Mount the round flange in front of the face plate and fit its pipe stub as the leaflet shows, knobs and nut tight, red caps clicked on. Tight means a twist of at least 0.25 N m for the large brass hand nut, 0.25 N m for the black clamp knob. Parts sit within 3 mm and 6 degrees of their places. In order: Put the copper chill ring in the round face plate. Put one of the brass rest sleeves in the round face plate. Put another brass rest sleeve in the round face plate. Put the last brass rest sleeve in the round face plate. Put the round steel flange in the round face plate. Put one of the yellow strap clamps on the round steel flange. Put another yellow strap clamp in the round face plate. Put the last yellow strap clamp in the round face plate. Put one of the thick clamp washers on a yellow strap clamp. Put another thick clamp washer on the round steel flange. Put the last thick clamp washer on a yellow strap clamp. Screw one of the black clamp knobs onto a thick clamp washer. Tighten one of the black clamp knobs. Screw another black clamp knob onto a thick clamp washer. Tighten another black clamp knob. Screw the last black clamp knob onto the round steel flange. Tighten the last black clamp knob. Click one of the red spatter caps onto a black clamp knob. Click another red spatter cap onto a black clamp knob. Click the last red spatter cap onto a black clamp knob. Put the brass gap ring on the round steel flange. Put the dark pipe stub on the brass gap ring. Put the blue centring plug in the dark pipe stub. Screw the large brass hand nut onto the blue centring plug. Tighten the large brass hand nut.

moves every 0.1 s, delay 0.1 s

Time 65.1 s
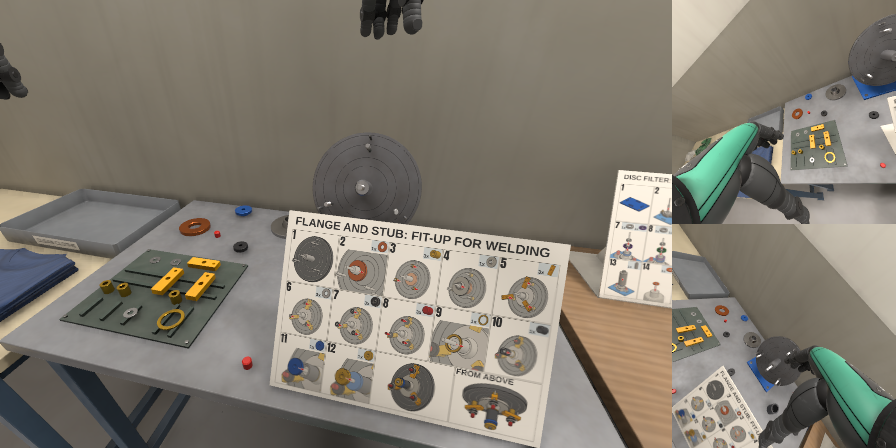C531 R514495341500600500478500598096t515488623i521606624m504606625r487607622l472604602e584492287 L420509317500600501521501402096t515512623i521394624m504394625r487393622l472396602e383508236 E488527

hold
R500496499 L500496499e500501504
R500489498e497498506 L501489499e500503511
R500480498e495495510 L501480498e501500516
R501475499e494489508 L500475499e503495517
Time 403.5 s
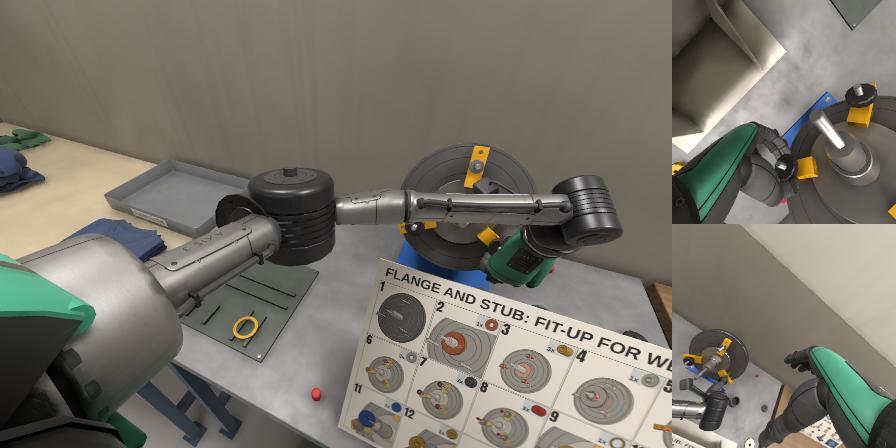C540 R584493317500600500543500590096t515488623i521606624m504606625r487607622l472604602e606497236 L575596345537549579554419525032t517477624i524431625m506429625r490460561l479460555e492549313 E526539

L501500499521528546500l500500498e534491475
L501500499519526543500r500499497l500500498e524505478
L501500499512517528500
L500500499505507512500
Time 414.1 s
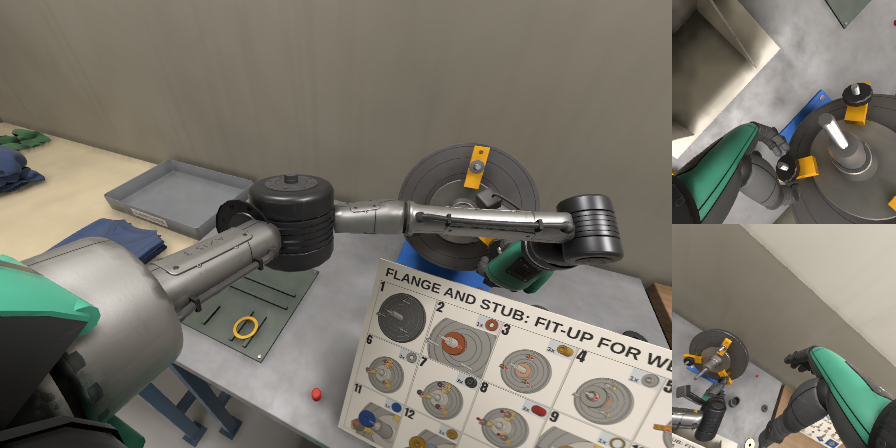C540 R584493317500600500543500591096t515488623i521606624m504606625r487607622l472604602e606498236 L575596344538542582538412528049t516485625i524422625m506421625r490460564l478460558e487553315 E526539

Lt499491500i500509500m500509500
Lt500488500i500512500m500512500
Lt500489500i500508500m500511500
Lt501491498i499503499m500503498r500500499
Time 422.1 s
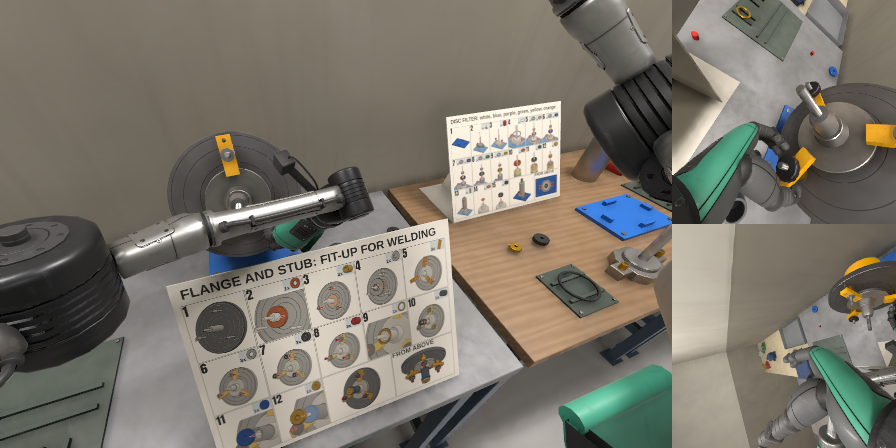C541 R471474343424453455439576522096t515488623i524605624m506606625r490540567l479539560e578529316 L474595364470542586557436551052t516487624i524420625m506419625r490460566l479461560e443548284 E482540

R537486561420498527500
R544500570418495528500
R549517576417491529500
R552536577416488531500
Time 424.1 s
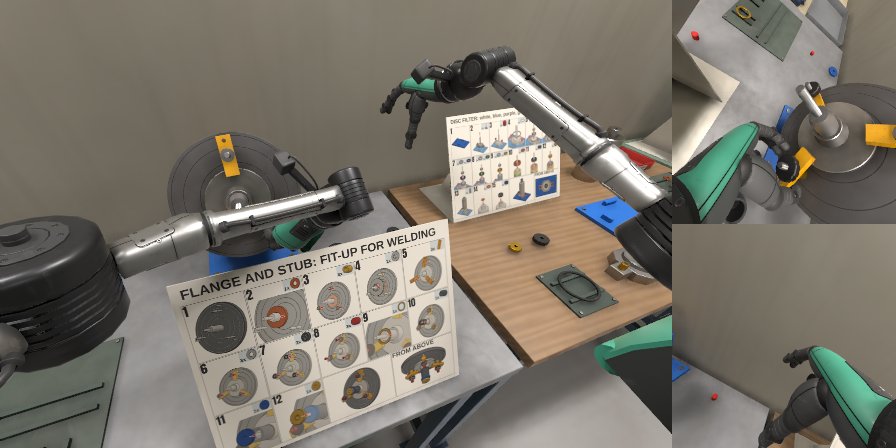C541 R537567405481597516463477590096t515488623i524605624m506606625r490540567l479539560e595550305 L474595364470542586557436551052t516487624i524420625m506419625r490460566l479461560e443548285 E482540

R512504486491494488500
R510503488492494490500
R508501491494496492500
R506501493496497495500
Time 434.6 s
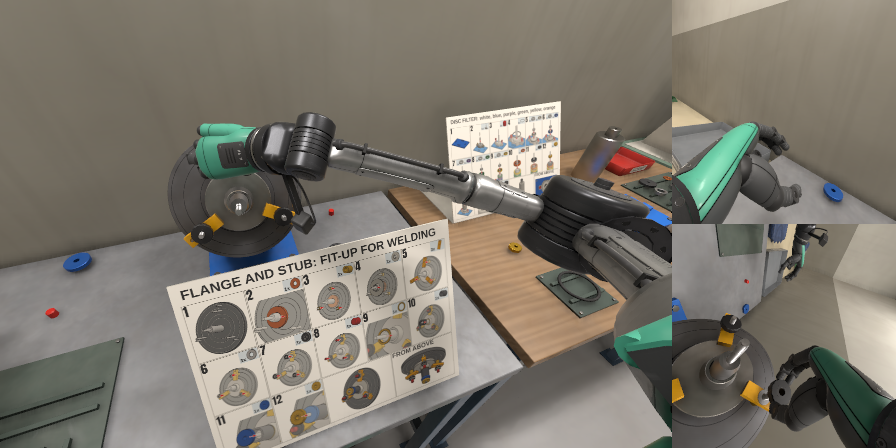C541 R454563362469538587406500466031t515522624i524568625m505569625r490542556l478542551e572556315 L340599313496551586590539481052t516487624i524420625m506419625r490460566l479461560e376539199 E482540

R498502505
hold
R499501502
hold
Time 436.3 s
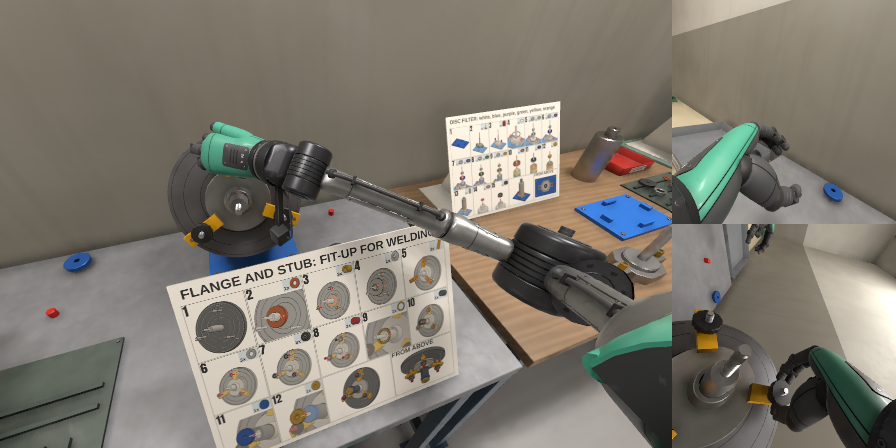C541 R451566369469540586407467481032t514522624i524568625m506570625r490543556l478542551e567572309 L340599313496551586590539481052t516487624i524420625m506419625r490460566l479461560e375539199 E482540

hold
R501500504498500498500t503519496i498491498m500490497
R501499504497500496500t501507499i499497499m500496499
R501499503500498491500t500499500i500501500m500501500 L500500501
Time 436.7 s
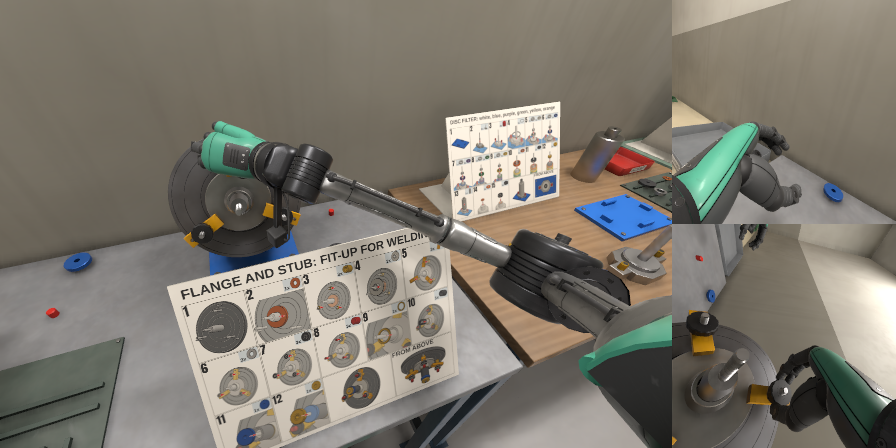C541 R451566369469541586407468482032t515522624i524568625m506570625r490543556l478542551e567570310 L340598314496551586590539481052t516487624i524420625m506419625r490460566l479461560e375539199 E482540

R501500503504493485500t499499500
R501500503509486472500t498499500i500501500m500502500
R502500503514481460500t499498500i500502500m500502500e496433522
R502498502516478453500t499495500i500507500m500506500r500499501l500499501
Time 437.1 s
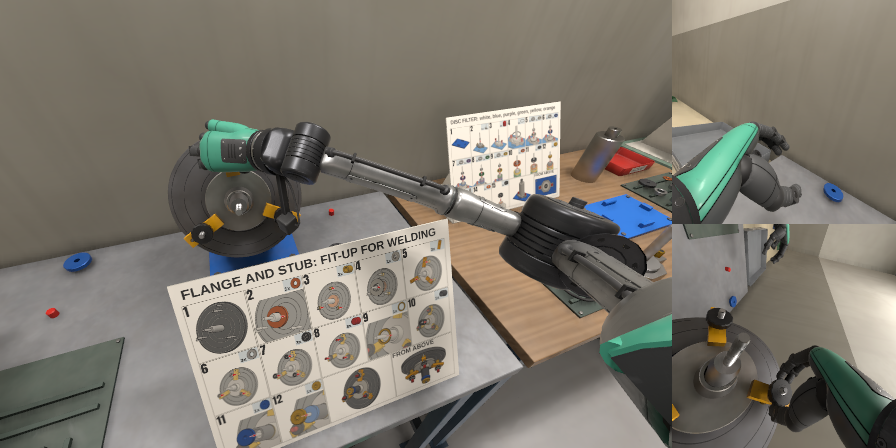C541 R451566369470543585405499468037t514519624i524570625m506572625r490543556l478542551e568551317 L340599313496551586590539481052t516487624i524420625m506419625r490460566l479461560e375539199 E482540

R501499500516476451500t500494500i500508500m500507500r500500503l500500503
R501498500516476451500t501497500i500507500r500498506l500499504
R501498500515476452500i500503500m500502500r500499503l501497504
R500498500516477452500r500497504l501498504
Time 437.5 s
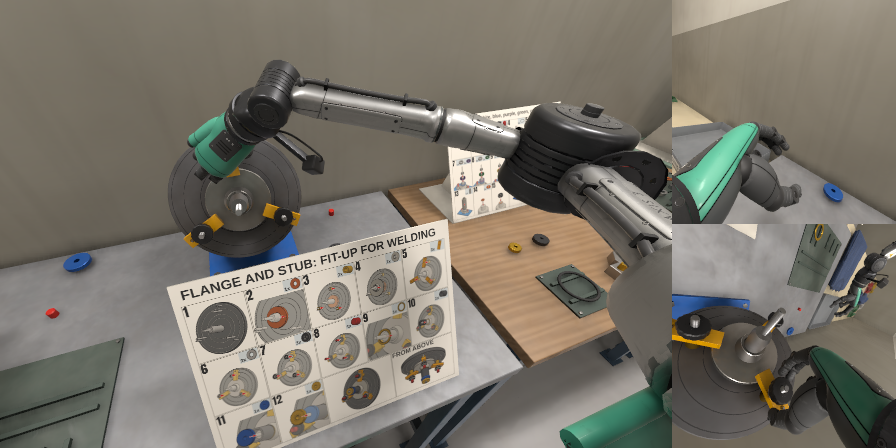C541 R452566370470542586444565448050t515514624i524579625m506579625r490541561l478541555e555532321 L340599314496551586590539481052t516487624i524420625m506419625r490460566l479461560e376539199 E482540

R500498500516477452500r500498503l501499503
R499498500516477452500r500499503
R499498500517477452500r500500502l500500502
R499499499517477452500
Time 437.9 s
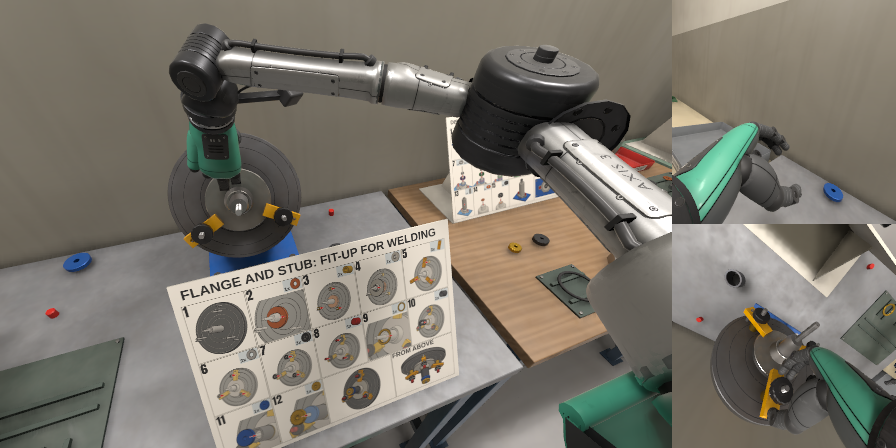C541 R452565370470544585517590460050t515515624i524579625m506579625r490539564l479539558e537522318 L340599313496551586590539481052t516487624i524420625m506419625r490460566l479461560e376539199 E482540

R499499499517478452500r500501501
R499499500517478453500r500501501e464488484
R499499500518477453500e471498488
R499499500518476452500e482513495
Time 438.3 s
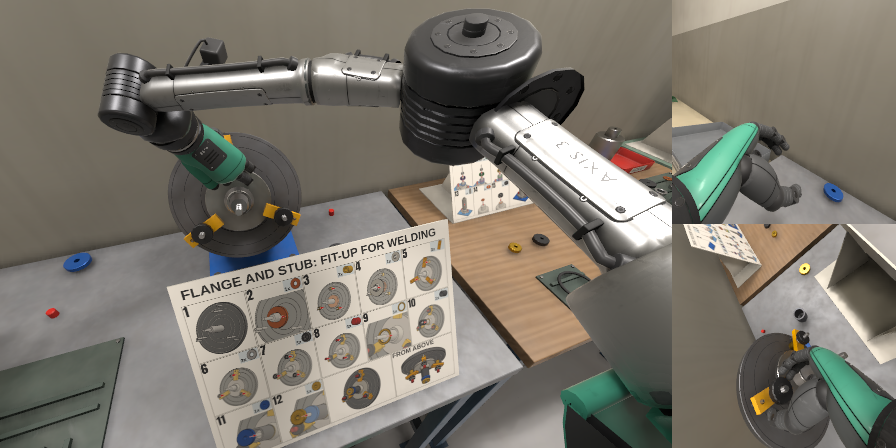C541 R452564370470544585579561496050t515515624i524579625m506579625r490540566l478539560e523518312 L340599314496551586590539481052t516487624i524420625m506419625r490460566l479461560e376539199 E482540

R499501499517477453500e491524501 Le500500500
R498500499516479457500
R496502497515480461500e486480488
R498501498512485470500e481462479
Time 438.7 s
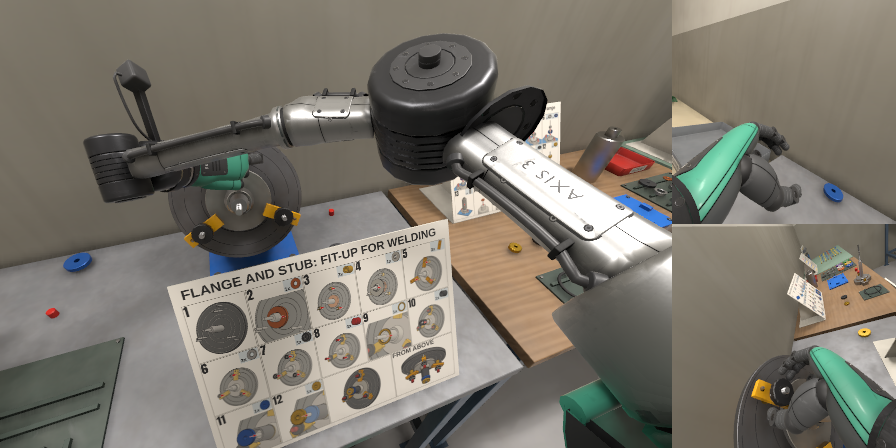C541 R451564370471544585594498533050t515515624i524579625m506579625r490540566l478539560e518519310 L340599313496551586590539481052t516487624i524420625m506419625r490460566l479461560e375539199 E482540

R501499500506493485500
hold
R501501500500500500500
R501500501500500500500
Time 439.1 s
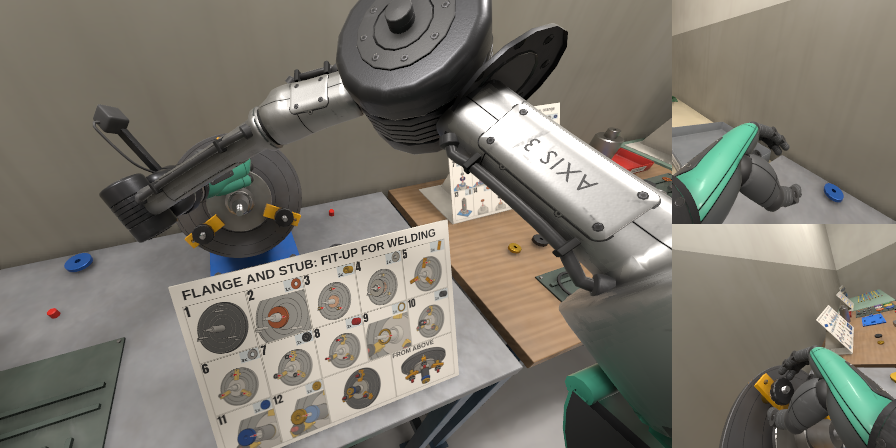C541 R451565370471543585588477542050t515515624i524579625m506579625r490540566l478539560e516513307 L340599314496551586590539481052t516487624i524420625m506419625r490460566l479461560e376539200 E482540

Rt500505500i500495500m500496500
R500500500499501501500t500511500i500489500m500490500
R500500499499502504500t500512500i500488500m500489501
R500500499497505510500t500504499i499498500m500499500e505510506
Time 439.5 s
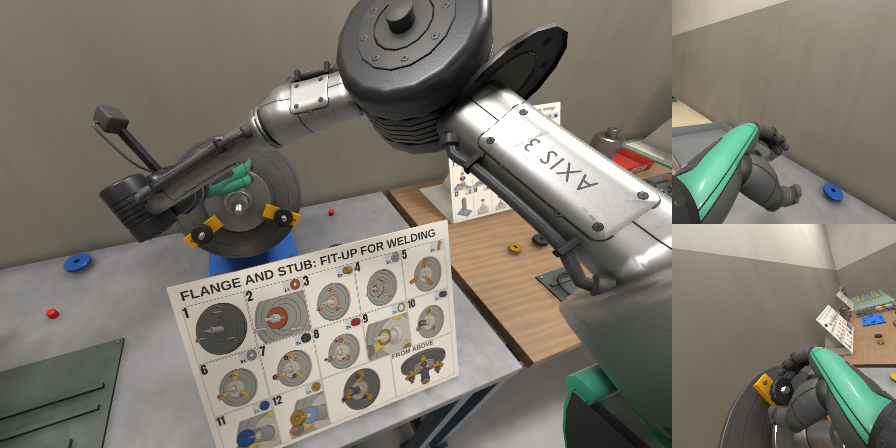C541 R451565370471543586588478541036t515522625i524571626m506573625r490540566l478539560e516513307 L340599314496551586590539481052t516487624i524420625m506419625r490460566l479461560e375539199 E482540

R500500500493510520500t501510497i499498498m500495497r500500498l501500498e510521512
R500500500488516534500t503520494i498493497m499490495r500500497e516535518
R502499501485521544500t503521494i499489497m499488496r500500497l501500497
R503500501484523547500t502521494i499487497m499485496r500500497
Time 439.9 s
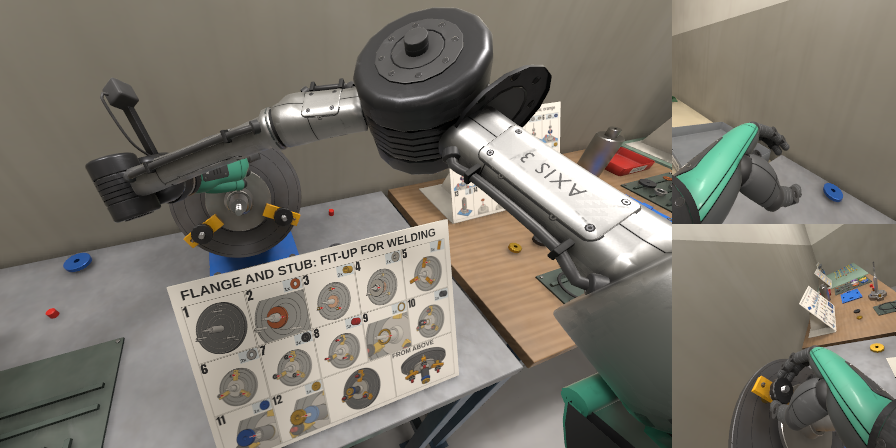C541 R451565370471543585595507529033t515525623i524572625m506574625r490540564l479539558e519521311 L340599314496551586590539481052t516487624i524420625m506419625r490460566l479461560e376539199 E482540

R502500500484523547500m500486496r500500497l501500497
R502500500483523547500t502522494i498489498r500500497
R502500500483523548500r500500497l500500498
R501500500483523547500r500501497l500500498e530516511
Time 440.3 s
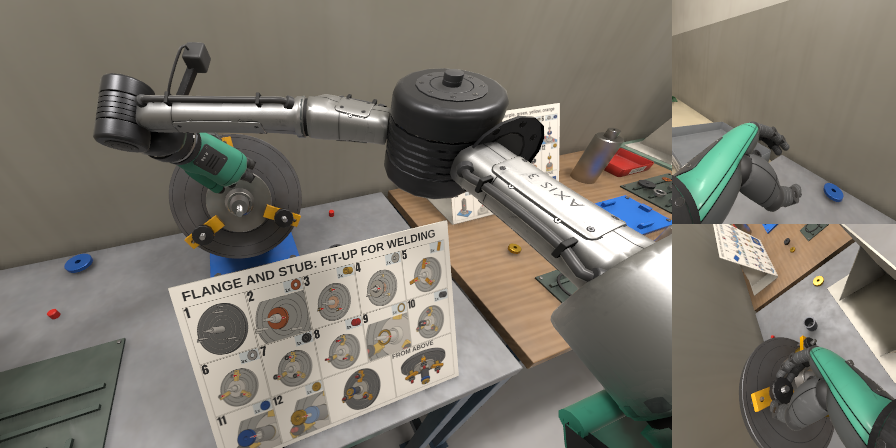C541 R452565370471544585564575484032t515524624i524570625m506572625r490540560l479539555e529531317 L340599314496551586590539481052t516487624i524420625m506419625r490460566l479461560e375539200 E482540

R501500500483523547500
R501501500484523547500t502523493r500501498l500501498
R500500500484523548500
R500500500484523548500
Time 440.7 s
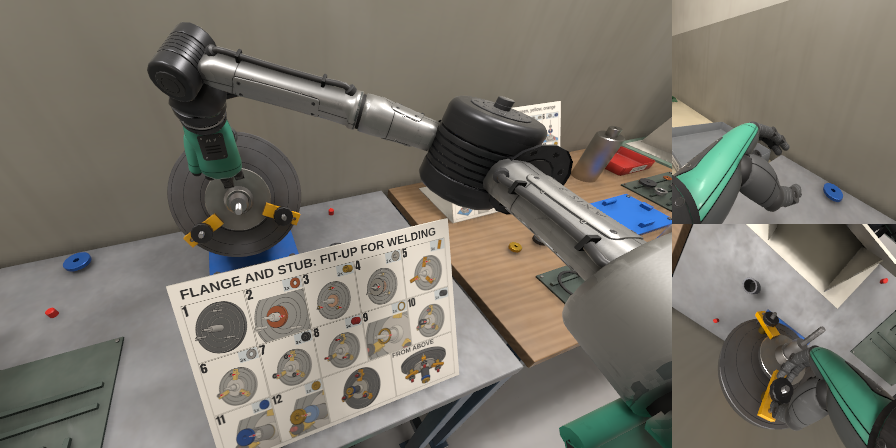C541 R452565370471544585494588453032t515524624i524570625m506572625r490541557l479540552e544540320 L340598314496551586590539481052t516487624i524420625m506419625r490460566l479461560e376539199 E482540

R500500500484523548500r499501499l500501499
R500500500484523547500e534545490
R500500500485523547500
R499500500485523548500r500502499l500501500
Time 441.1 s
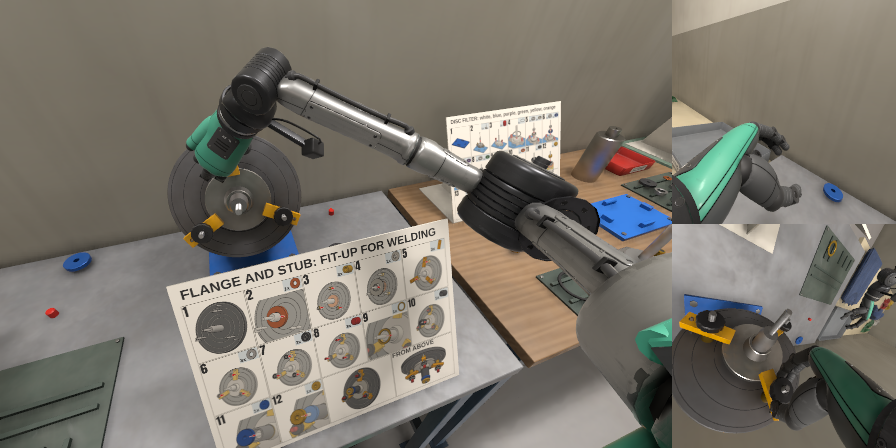C541 R452566370471545585427547450031t515525624i524570625m506573625r490542556l478541551e558558316 L340599313496551586590539481052t516487624i524420625m506419625r490460566l479461560e376539199 E482540

R499500500485523548500
R498500500485523548500
R499500500488519539500t500522494i498488497
R500500500494510521500
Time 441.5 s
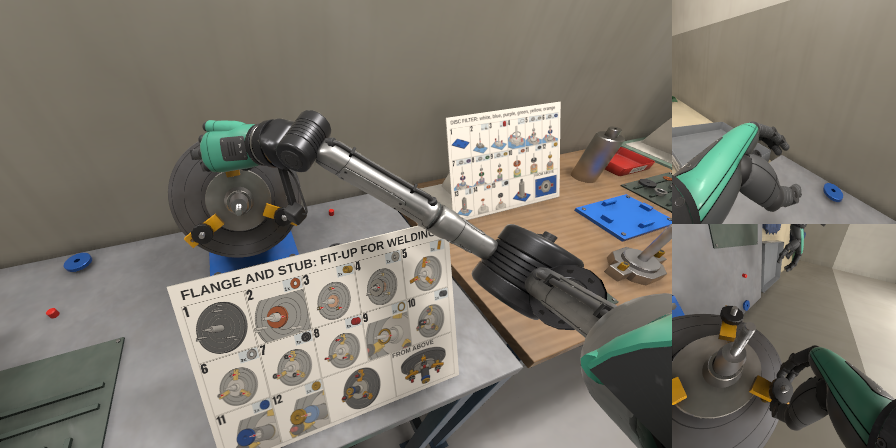C541 R451566370470544585405478478032t516525624i524570625m506572625r490543555l478542551e560580304 L340599314496551586590539481052t516487624i524420625m506419625r490460566l479461560e375539199 E482540

hold
hold
hold
R500499501501500499500t500513497i499494499m500493498
